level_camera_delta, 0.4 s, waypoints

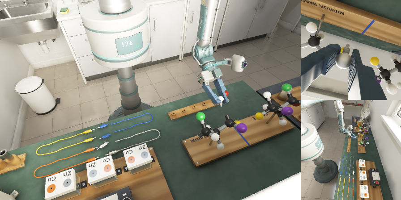R 291 548 491, 28 47 -84, 94 2 33, 20. Base. Camera 683, -3 73 68, 100 4 0

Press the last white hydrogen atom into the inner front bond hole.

R480454446468499487480 B500500500
